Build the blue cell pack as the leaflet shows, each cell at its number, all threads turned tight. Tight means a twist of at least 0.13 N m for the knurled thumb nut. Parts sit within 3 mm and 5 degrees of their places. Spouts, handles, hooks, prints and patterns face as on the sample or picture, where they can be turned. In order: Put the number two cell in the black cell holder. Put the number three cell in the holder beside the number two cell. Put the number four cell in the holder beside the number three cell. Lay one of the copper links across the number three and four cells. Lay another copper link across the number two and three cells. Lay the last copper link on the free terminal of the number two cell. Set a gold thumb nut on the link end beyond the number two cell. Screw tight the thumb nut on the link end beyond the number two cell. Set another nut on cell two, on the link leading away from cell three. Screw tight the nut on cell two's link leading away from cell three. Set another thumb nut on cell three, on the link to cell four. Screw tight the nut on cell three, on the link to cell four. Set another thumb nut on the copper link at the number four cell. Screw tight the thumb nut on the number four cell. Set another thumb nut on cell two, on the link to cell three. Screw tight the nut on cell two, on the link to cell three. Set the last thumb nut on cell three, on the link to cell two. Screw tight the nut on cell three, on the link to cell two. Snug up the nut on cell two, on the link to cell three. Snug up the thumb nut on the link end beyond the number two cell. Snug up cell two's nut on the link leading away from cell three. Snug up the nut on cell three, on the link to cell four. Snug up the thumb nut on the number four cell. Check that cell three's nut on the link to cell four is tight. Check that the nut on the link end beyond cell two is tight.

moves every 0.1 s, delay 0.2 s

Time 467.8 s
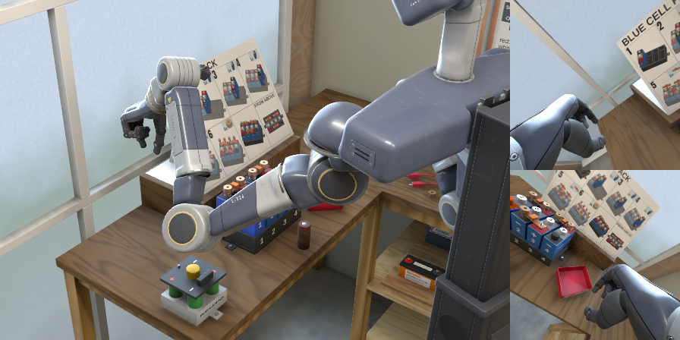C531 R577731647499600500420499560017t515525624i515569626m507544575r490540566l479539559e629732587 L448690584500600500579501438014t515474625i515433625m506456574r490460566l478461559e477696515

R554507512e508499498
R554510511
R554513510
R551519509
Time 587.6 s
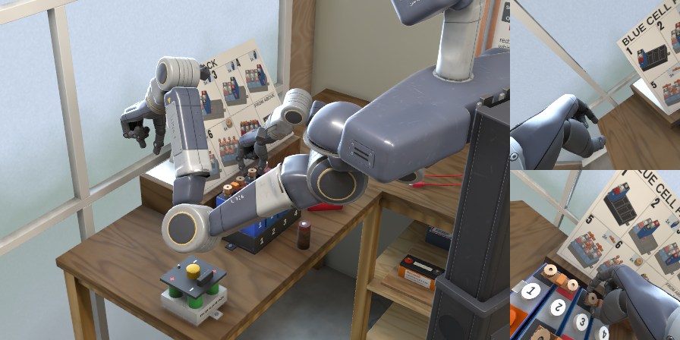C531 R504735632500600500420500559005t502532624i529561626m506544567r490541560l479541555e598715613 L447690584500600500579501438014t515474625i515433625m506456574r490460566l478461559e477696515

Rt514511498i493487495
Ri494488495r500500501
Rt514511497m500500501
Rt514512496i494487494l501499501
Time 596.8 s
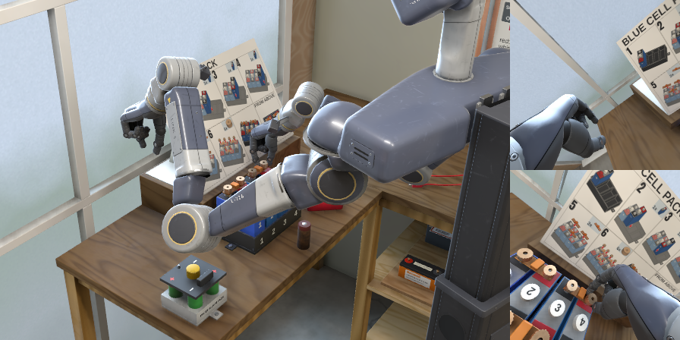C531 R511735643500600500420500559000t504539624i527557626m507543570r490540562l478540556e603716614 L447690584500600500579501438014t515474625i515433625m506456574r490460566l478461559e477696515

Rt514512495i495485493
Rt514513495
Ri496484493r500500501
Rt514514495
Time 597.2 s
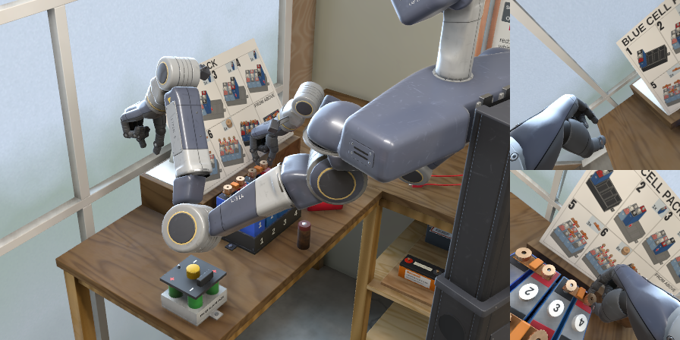C531 R511735643500600500420500559000t506538623i522559626m507543571r490540562l479540556e603716614 L447690584500600500579500438014t515474625i515433625m506456574r490460566l478461559e477696515

Rt514514495i499483494
Rt509494501i499503500
Rt506490501i499507500
Rt505490501
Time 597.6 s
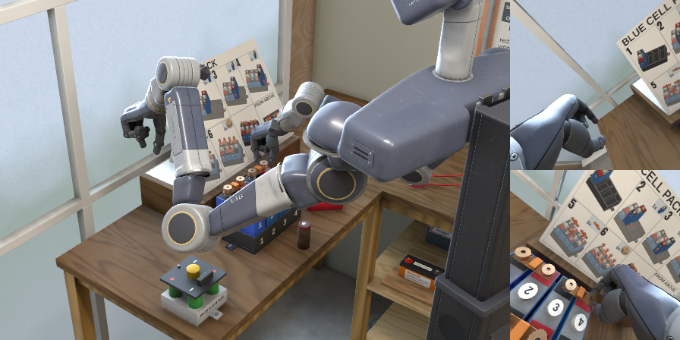C531 R512736644500600500420500560000t510538623i516559625m507543571r490540563l479540556e604716614 L448690584500600500579501438014t515474625i515433625m506456574r490460566l478461559e477696515

Rt499495500i503504500
Rt491500500i509499500
Rt486505500i513495500
Rt487507500i512493500
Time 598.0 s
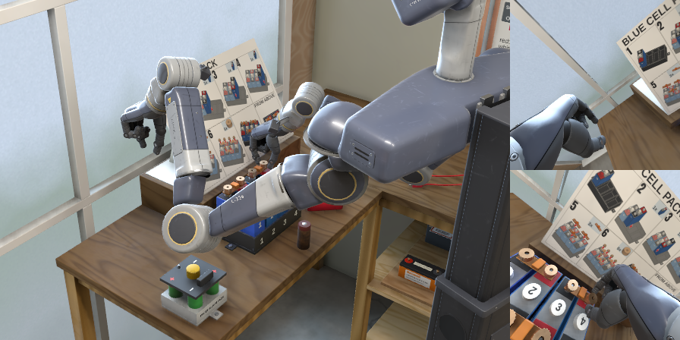C531 R511735642500600500419500559012t515528624i515566625m507543571r490540563l479540556e603716614 L447690583500600500579501438014t515474625i515433625m506456574r490460566l478461559e477696515

Rt496509500i505492499
Rt506513499i497488497
Rt513516498i492482495
Rt515510499i493486496
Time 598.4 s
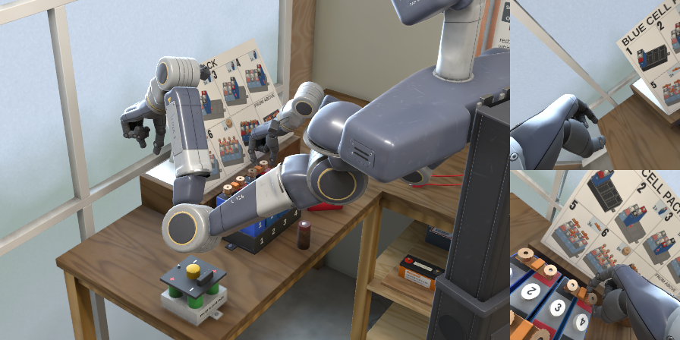C531 R511735643500600500420500559004t500534624i530561626m507543571r490540563l479540556e603716614 L447690584500600500579500438014t515474625i515433625m506456574r490460566l478461559e477696515

hold
Rt514510498i494487495
Rt514511497i494486494
Rt515512495i494486493
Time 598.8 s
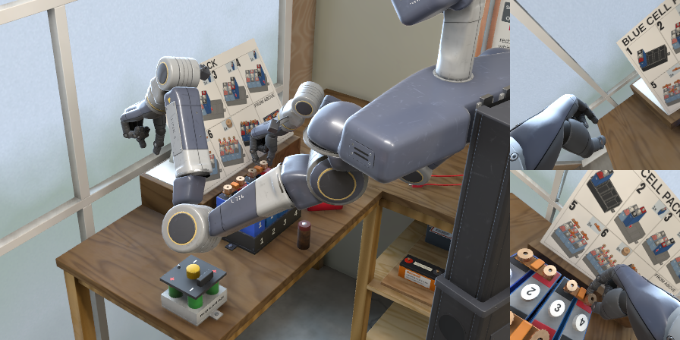C531 R511735643500600500420500559000t505538624i526557626m507543571r490540563l479540556e603716614 L447690584500600500579501438014t515474625i515433625m506456574r490460566l478461559e477696515

Ri495485493
Rt516514494i496484493
hold
Ri499483494
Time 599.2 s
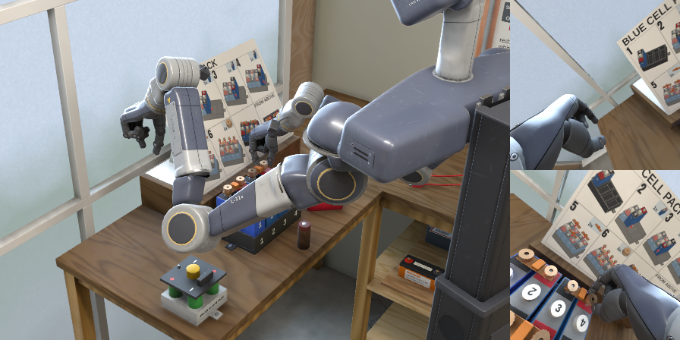C531 R511735643500600500419500559000t504537623i521559626m507543571r490540563l479540556e603716614 L447691584500600500579501438014t515474625i515433625m506456574r490460566l478461559e477696515

Rt508495501i497502500
Rt508492501i497505500
Rt508491501i498506500
Rt503495501i501504500
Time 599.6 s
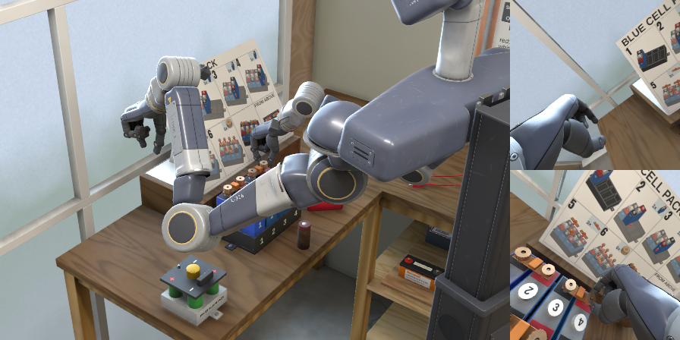C531 R512735643500600500420500559000t508537623i517560626m507543571r490540563l479540556e603716614 L448690584500600500579500438014t515474625i515433625m506456574r490460566l478461559e477696515

Rt493499500i506501500
Rt487503500i511497500
Rt486507500i513494500
Rt492508500i508492499
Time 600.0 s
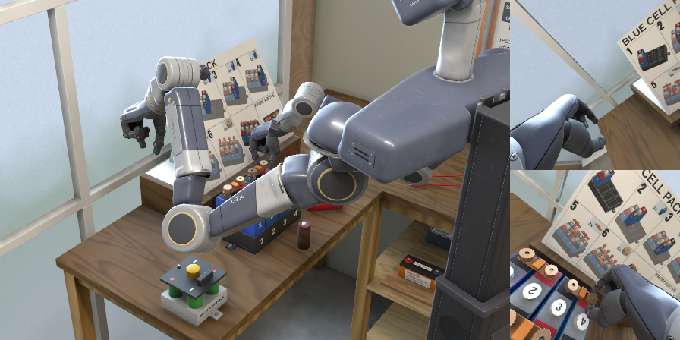C531 R511735642500600500419500559013t513527624i517566626m507543571r490540563l479540556e603716614 L447690584500600500579501438014t515474625i515433625m506456574r490460566l478461559e477696515

Rt502511499i500489498
Rt511515498i493484495
Rt514516497i492481494
Rt514509499i494487496
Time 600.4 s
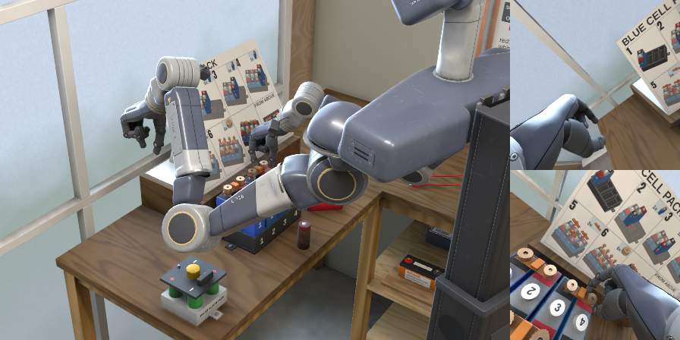C531 R511735643500600500420500560001t501536624i529560626m507543571r490540563l479540556e603716614 L447690584500600500579501438014t515474625i515433625m506456574r490460566l478461559e477696515

Rt514509498i495487495
Rt514510497i494487494
Rt514511496i494486493
Rt515512495
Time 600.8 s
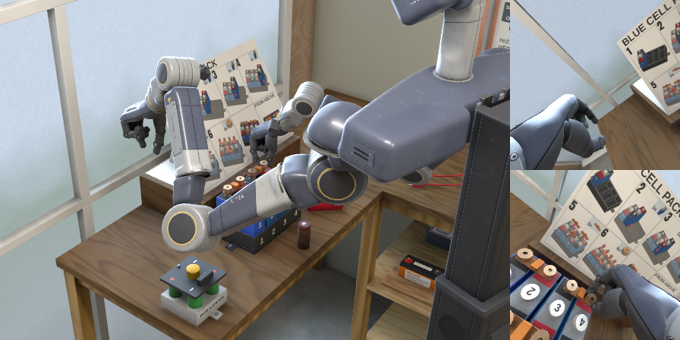C531 R511735643500600500420500559000t505538624i526557626m507543571r490540563l479540556e603716614 L447690584500600500579501438014t515474625i515433625m506456574r490460566l478461559e477696515

Rt515514495i495485493
Rt516515495
Rt516516495i497484494
hold
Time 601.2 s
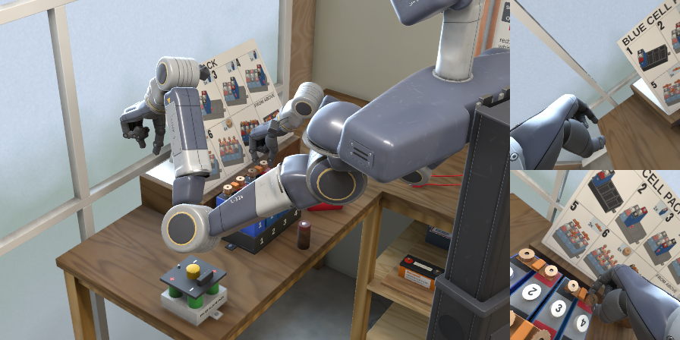C531 R511735642500600500419500559000t504536623i521559626m507543571r490540563l479540556e603716614 L447691584500600500579500438014t515474625i515433625m506456574r490460566l478461559e477696515

Rt509494501i498503501
Rt507491501i499506500
Rt506491501i499506500
Rt498496500i504503500
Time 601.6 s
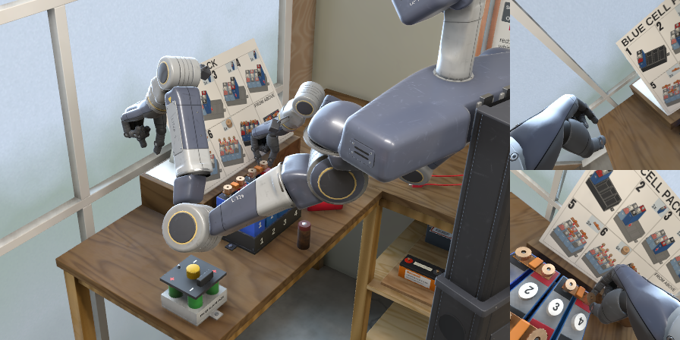C531 R512735643500600500420500559002t509536623i516561626m507543571r490540563l479540556e603716614 L448690584500600500579501438014t515474625i515433625m506456574r490460566l478461559e477696515

Rt490501500i510499500
Rt486506500i513495500
Rt489508500i510493500
Rt497510500i503491499
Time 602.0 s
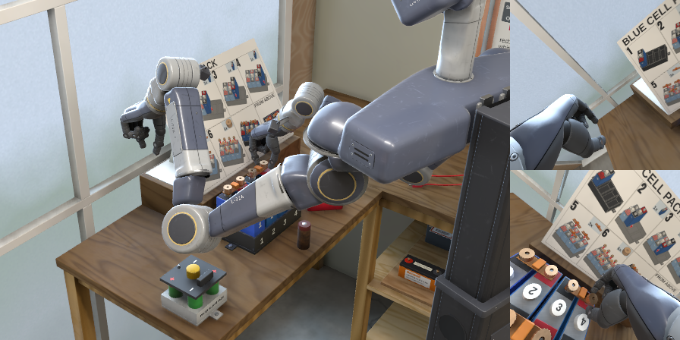C531 R511735642500600500419500559012t511527624i519566626m507543571r490540563l479540556e603716614 L447690584500600500579501438014t515474625i515433625m506456574r490460566l478461559e477696515

Rt508514498i496486496
Rt513517497i492481494
Rt515510498i494487495
Ri494487495
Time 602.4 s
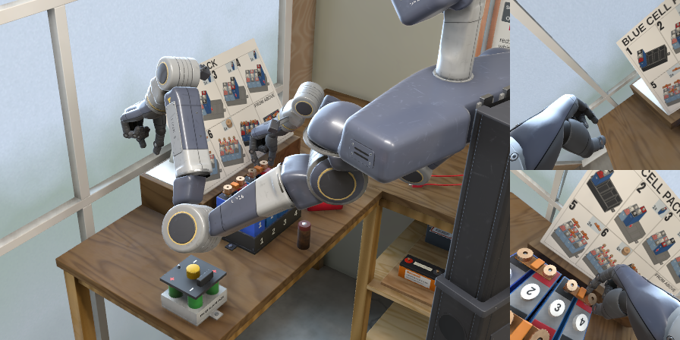C531 R511735643500600500420500560000t503538624i528558626m507543571r490540563l479540556e603716614 L447690584500600500579501438014t515474625i515433625m506456574r490460566l478461559e477696515

Rt514510497i494487494
Rt514511496i494486494
Rt515512495
Rt515514495i495485494
R502499500t516515494i496485493
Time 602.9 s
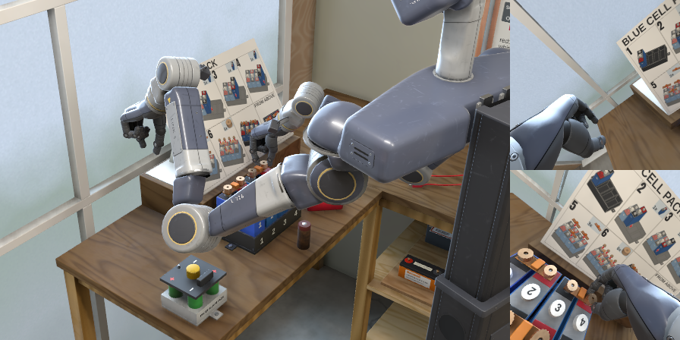C531 R511735642500600500419500559000t504537624i524558626m507543571r490540563l479540556e603716614 L447690584500600500579501438014t515474625i515433625m506456574r490460566l478461559e477696515

Ri497484493
Rt516517494
Rt510514495i500484494
Rt507505498i499493497
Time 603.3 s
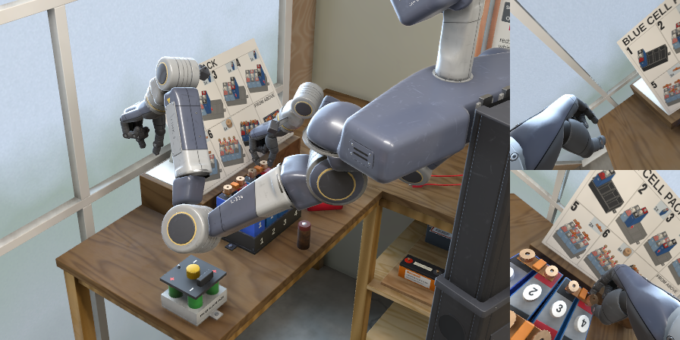C531 R511735643500600500419500559002t506535623i518560626m507543571r490540563l479540556e603716614 L447691584500600500579500438014t515474625i515433625m506456574r490460566l478461559e477696515

Rt507494501i499504500
Rt507492501i499507500
hold
Rt502497500
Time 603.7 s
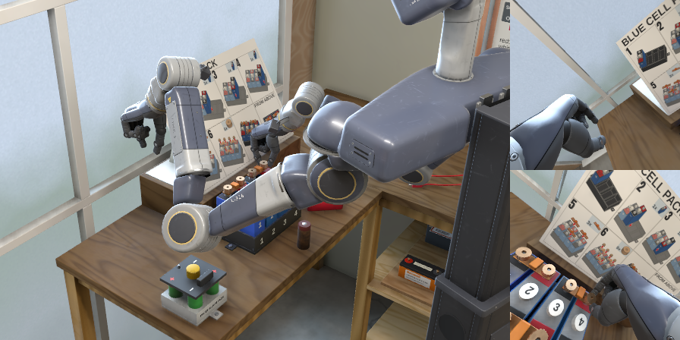C531 R512735643500600500420500559004t509534623i515561625m507543571r490540563l479540556e603716614 L448690584500600500579501438014t515474625i515433625m506456574r490460566l478461559e477696515

Ri500501500
hold
hold
Rm499500502r500500502l500500502
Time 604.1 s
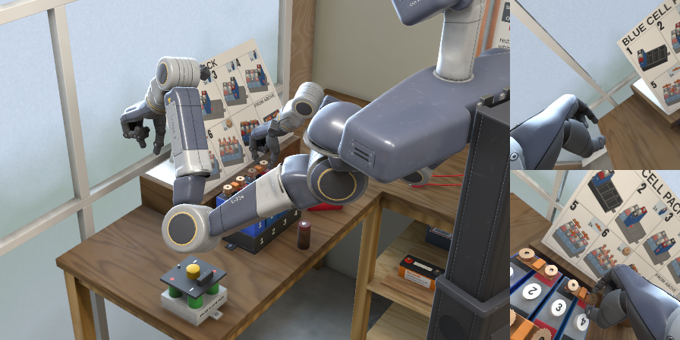C531 R511735642500600500419500559013t515527624i515567626m507543571r490540563l479540556e603716614 L447690584500600500579501438014t515474625i515433625m506456574r490460566l478461559e477696515

Rt500500501
Rm499500502
R501499499500493500500m500500502r500500502l500500502
R501499499500485500500
R501499500500481500500
R502500500500481500500
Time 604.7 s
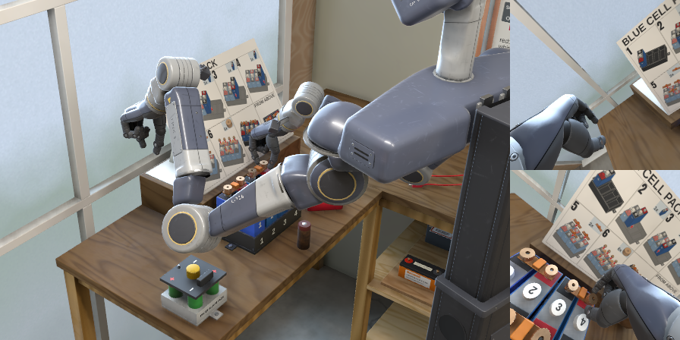C531 R511735642500600500417500556013t515527625i515567626m506543573r490540565l479539558e603716614 L447690584500600500579501438014t515474625i515433625m506456574r490460566l478461559e477696515

R502500500500481500500
R501499500500482500500
R501498500500488501500
hold
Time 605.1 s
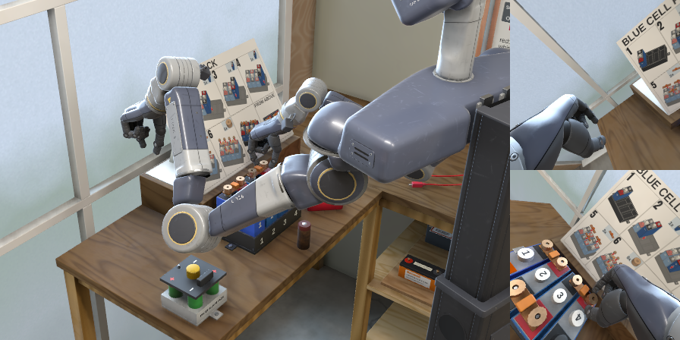C531 R511735642500600500406500534013t515527625i515567626m506543574r490540566l479539560e605715617 L447690584500600500579501438014t515474625i515433625m506456574r490460566l478461559e477696515

hold
R501500499
Rt500504500i500496500
Rt500506500i500494500
Rt500506500
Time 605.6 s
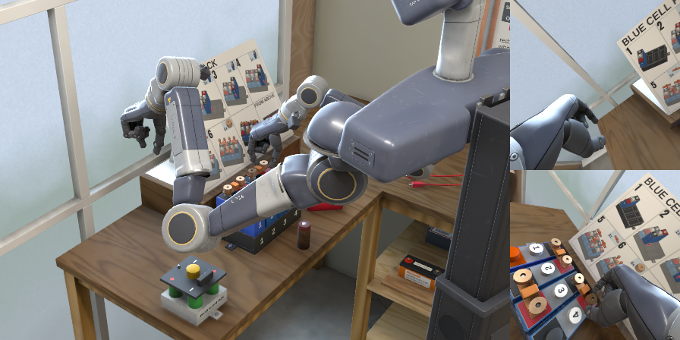C531 R511735642500600500402500520013t515527625i515567626m506543574r490540566l479539560e605714618 L447690584500600500579501438014t515474625i515433625m506456574r490460566l478461559e477696515

Rt500501500i501494500
Rt500507498i501493498r500500499
Rt501514495i502487495m500500497r500500497l500500497
Rt502521493i503481493
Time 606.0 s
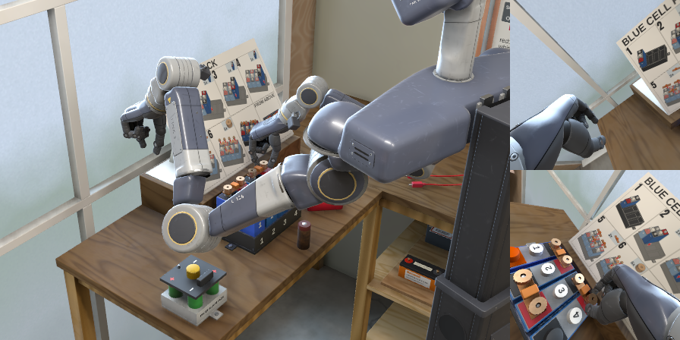C531 R511735642500600500402499520009t515530625i515563626m506543574r490540566l479539560e605714617 L448690584500600500579501438014t515474625i515433625m506456574r490460566l478461559e477696515

Ri503482493m500500497r500500497l501500497
Rm500500497r500500497l501501498
Rm500500497r500500497l501501498
Rm500500497r500500497l500500498
R502499500500501500500m500500497r500500497l500500498
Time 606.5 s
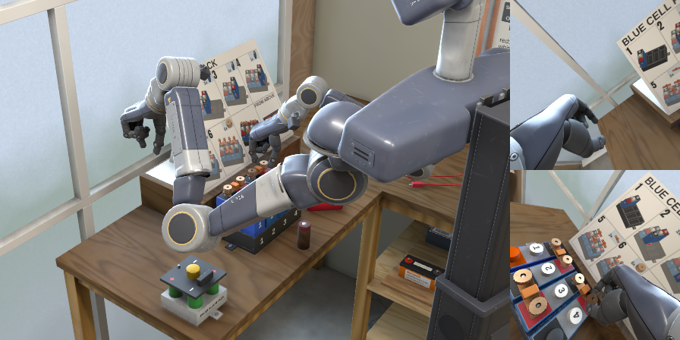C531 R511735642500600500402500520006t514531624i515562625m506544571r490540563l479540556e605714617 L447690584500600500579501438014t515474625i515433625m506456574r490460566l478461559e477696515

R502499500500507500500
R501499499500515500500t503520493m500500497r500501497l500501498
R501499499500519500500
R501499499500519500500m500500497l500501498
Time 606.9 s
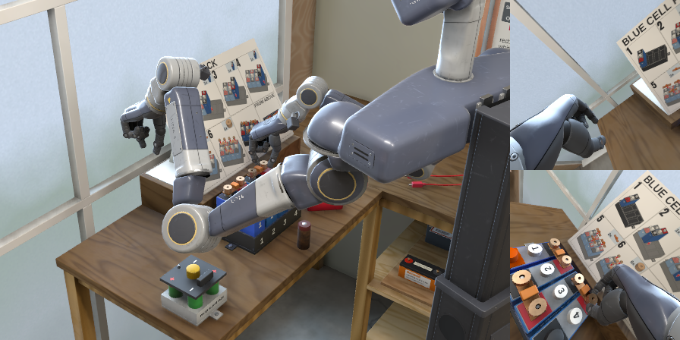C531 R511735642500600500403500524006t514531624i515562625m507544567r491540559l479540554e605715617 L447690584500600500579501438014t515474625i515433625m506456574r490460566l478461559e477696515

R501499499500519500500t504517495i502485495r499501499e496500498
R501499500500519500500t505511497i502490497m500501498r499501499
R501499500500519500500i501490497l500501499
R501499499500519500500t506513497i502489497m500501499r500501499
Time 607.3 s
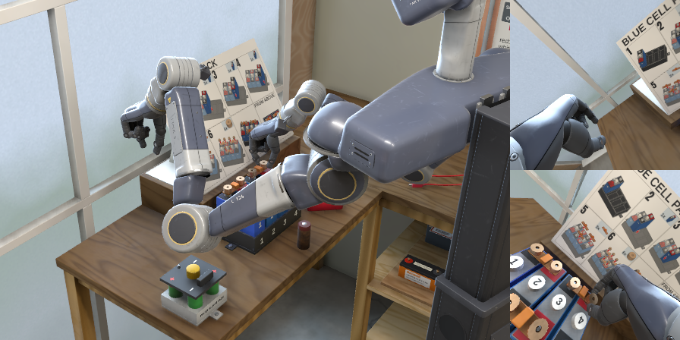C531 R511735642500600500414500551006t513532624i515561625m507544564r490541557l479541552e604716615 L448690584500600500579501438014t515474625i515433625m506456574r490460566l478461559e477696515

R501499499500520500500t505514496i501488496r500502499
R502499500500520500500t505515495i502486495
R502499500500519500500t506517495i502485495
R502499500500518500500t508519494i503483494
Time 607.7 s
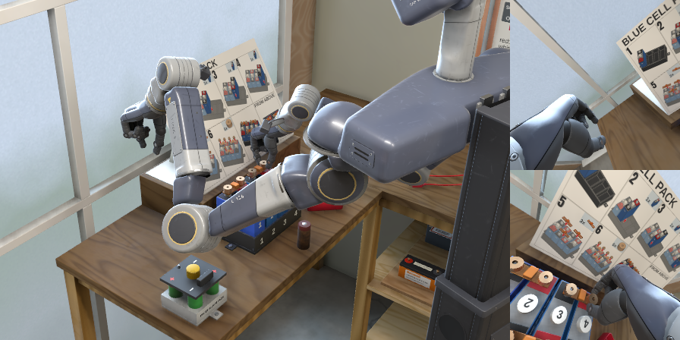C531 R511735642500600500432500573006t513532624i516561625m507545563r490542556l478542551e601716613 L447690584500600500579501438014t515474625i515433625m506456574r490460566l478461559e477696515

R502499500500512500500
R502499500500505499500
Rt510519494
hold
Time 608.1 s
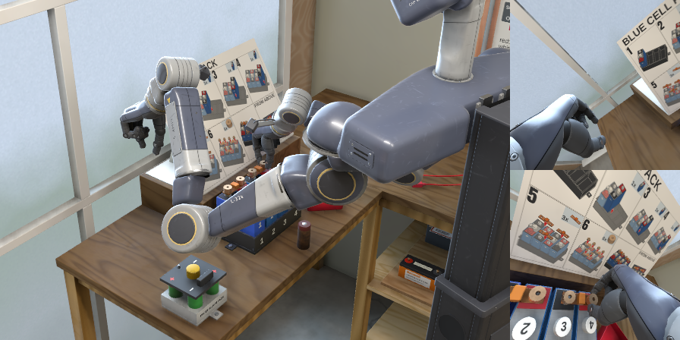C531 R511735642500600500451500587006t511532624i517561625m507545563r490543556l478542551e597715611 L447690584500600500579501438014t515474625i515433625m506456574r490460566l478461559e477696515

Rt509516495i501486495
Rt504506499i500495499
Rt500499500i500501500
Rt500498500i500502500
Rt500497500i500503500
Rt501496500i500503500
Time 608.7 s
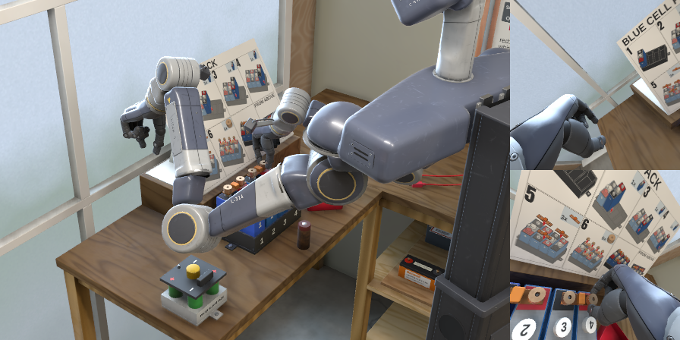C531 R511735642500600500452500588008t510531624i517563626m507545563r490543556l478542551e596715611 L447690584500600500579501438014t515474625i515433625m506456574r490460566l478461559e477696515

Rt502494500i499506500m500499505r500499502l500500502
Rt503496500i498504500m500498507r500498506l501498505
Rt503497500m500499508r500499505l501497506
Rm500500506r500499503l500499503
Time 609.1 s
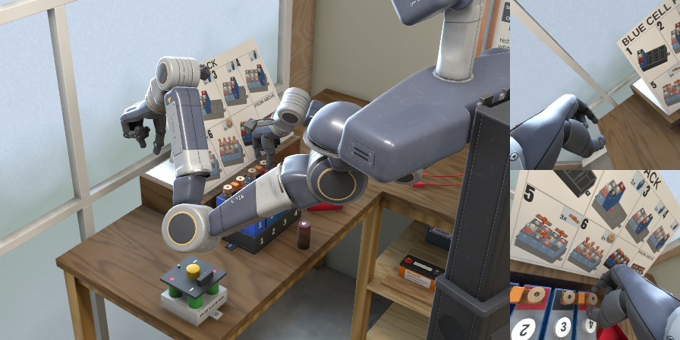C531 R511735642501600500452500588015t512526624i517567626m507544565r490542557l478542552e596715611 L447690584500600500579501438014t515474625i515433625m506456574r490460566l478461559e477696515

Rt502500500m500500505r500498503l500500502
Rm500500502r500498504l500500502
R501499499500499501500m499500502
R501499499500493501500
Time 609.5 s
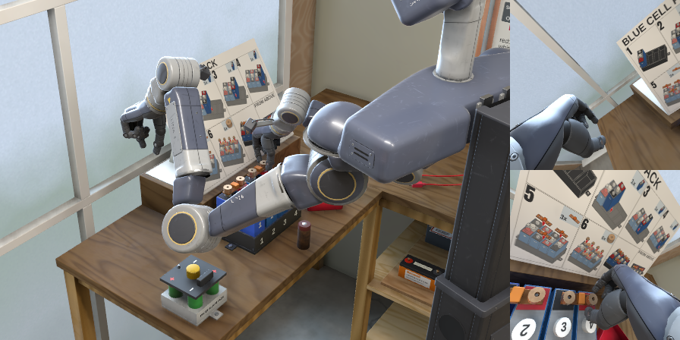C531 R511735642501600500452500588017t514525624i515569626m507543573r490540562l478540556e596715611 L447690584500600500579501438014t515474625i515433625m506456574r490460566l478461559e477696515

R502500500500485500500r500501501l500500501
R502500500500481500500r500501501
R502499500500481500500
R501499500500481500500l500499501
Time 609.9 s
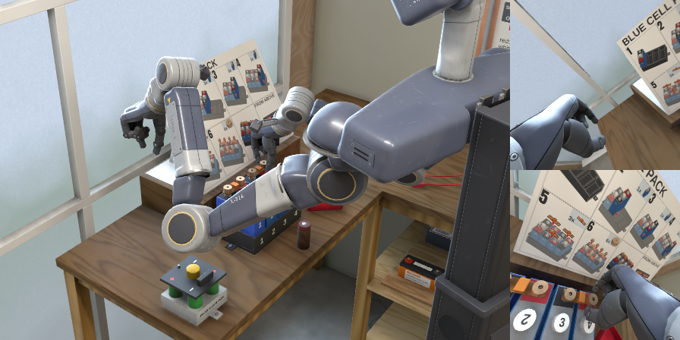C531 R511735642500600500440500580016t515525624i515569626m506543574r490540565l478540558e598716612 L447690584500600500579501438014t515474625i515433625m506456574r490460566l478461559e477696515

R501499499500481500500
R502500500500481501500l501499501
R502499500500481501500e508498508
R501499500500481500500
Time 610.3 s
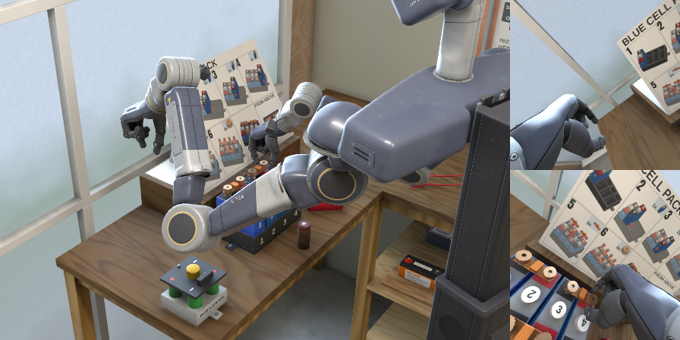C531 R511735642501600500420500559016t515525624i515569626m506543574r490540566l478539559e602716613 L447690584500600500579501438014t515474625i515433625m506456574r490460566l478461559e477696515

R501499500500481500500
R501499500500481500500
R502499500500482500500
R502499499500488501500
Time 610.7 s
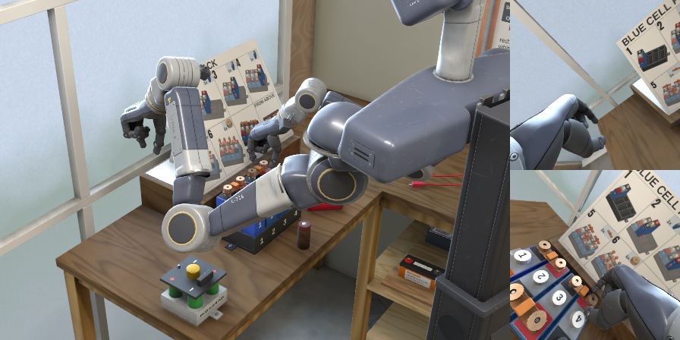C531 R511735642500600500406500534016t515525624i515569626m506543574r490540566l479539560e605715616 L447690584500600500579501438014t515474625i515433625m506456574r490460566l478461559e477696515

hold
R501500499
hold
hold
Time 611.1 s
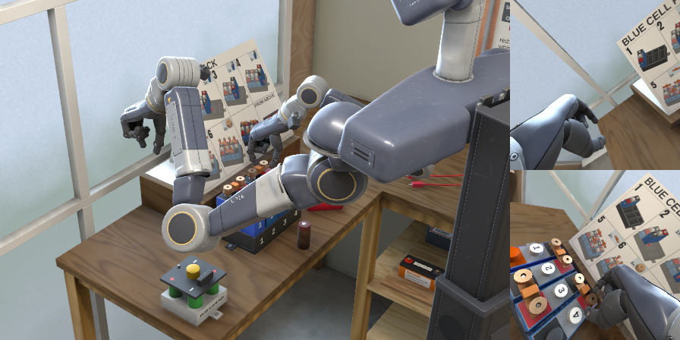C531 R511735642500600500402500520016t515525624i515569626m506543574r490540566l479539560e606714618 L448690584500600500579501438014t515474625i515433625m506456574r490460566l478461559e477696515

hold
hold
R501500499
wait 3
Rt500504500i500494500
hold
Rt500504500i500494500
Rt500504500i501493500
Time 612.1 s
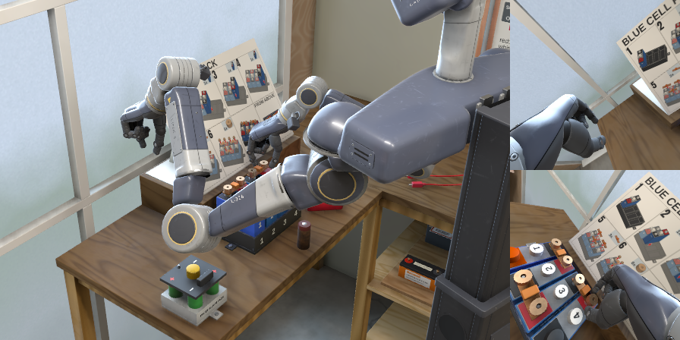C531 R511735642500600500402500520013t515527624i515567626m506543574r490540566l479539560e606714618 L447690584500600500579501438014t515474625i515433625m506456574r490460566l478461559e477696515

Rt500504500i501494500
Rt500501500i500496499
Rt501508497i501490496m500500498r500500498l500500498
Rt501516495i502484493m501500497r500500497l500500497
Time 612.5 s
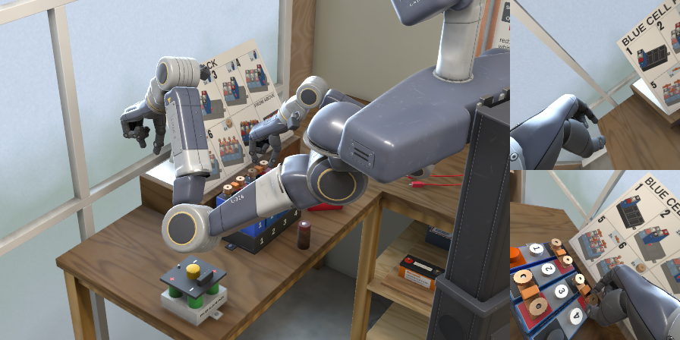C531 R511735642500600500402500520008t515529625i516562627m506543574r490540566l479539560e606714618 L447690584500600500579501438014t515474625i515433625m506456574r490460566l478461559e477696515

Rt502518494i503482493l501500497
Rt501518494i503482493m500500497r500500497l501501497
Rm500500497r500500497
Rm500500497l500500498
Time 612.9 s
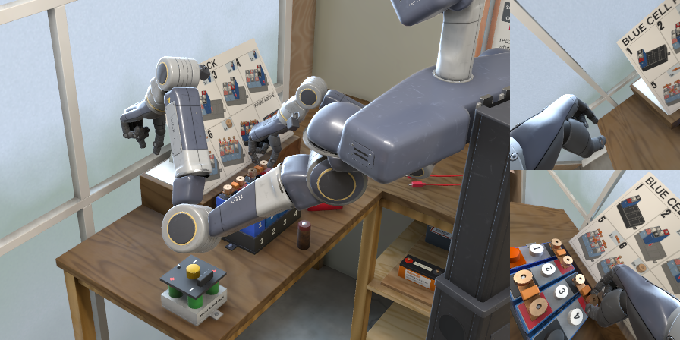C531 R511736642500600500402500520007t515530624i516560625m507543572r490540563l479539557e605714618 L447690584500600500579501438014t515474625i515433625m506456574r490460566l478461559e477696515

Rm500500497r500500497l500500498
R502499500500503500500
R502499500500511500500m500500497r500501497l500501498
R502499500500517500500
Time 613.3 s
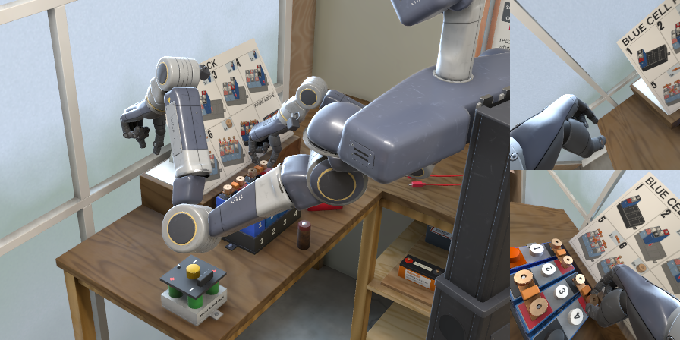C531 R511736642500600500402500521006t515531624i516560625m507544568r490540560l479540554e606714618 L447690584500600500579501438014t515474625i515433625m506456574r490460566l478461559e477696515

R502498501500519500500t501512497i502487496m500500497r500501498l500501498
R502499501500520500500t503513496i502486495m500500497
R503499501500520500500t504515496i503484495r499501499
R503499501500519500500t505517495i503482494m500501498l500501499
